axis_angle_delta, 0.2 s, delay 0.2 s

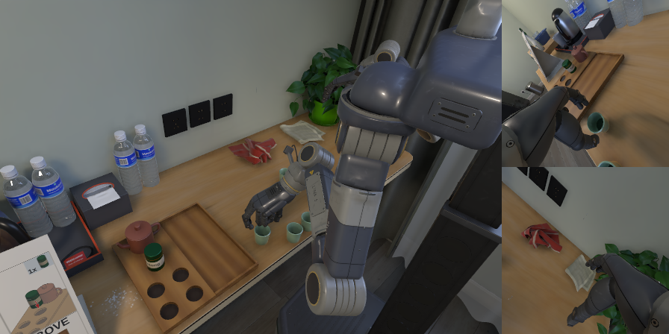R 394 -294 983, 0 0 -100, 100 0 0, 96, tips 15 -12 123, 21 106 124, 4 106 125, -13 107 122, -28 104 102. L 286 220 834, 1 0 -100, -50 -87 -1, 62, tips 15 -8 125, 23 -85 126, 6 -85 125, -10 -40 66, -21 -39 60. Base. Camera -76 690 1472, 53 -59 -61, -72 -69 4

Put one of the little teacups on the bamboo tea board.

right position: 0.0 0.0 0.0
left position: -0.1 0.1 -0.4; rotation: -0.42 0.81 -0.40 0.4; thumb: 0.0 0.0 0.0; middle: 0.0 0.0 0.0; ring: 0.0 0.0 0.0; little: 0.0 0.0 0.0
base: 0.0 0.0 0.0
